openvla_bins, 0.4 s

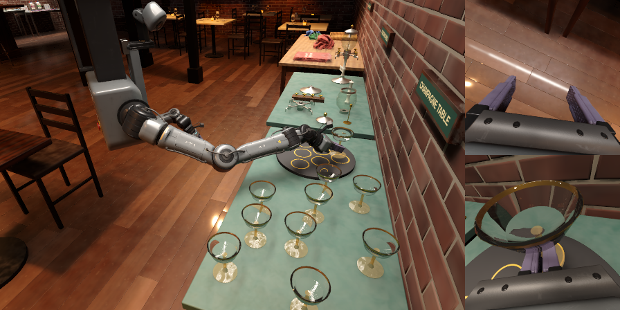R 482 -30 1242, 90 28 35, 17 52 -84, 9. L -203 -51 1829, 50 74 45, -7 55 -83, 94. Base. Camera 1450, -1 -85 -53

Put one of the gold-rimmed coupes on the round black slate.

141 141 139 128 128 128 0 128 128 128 128 128 128 255 128 128 128
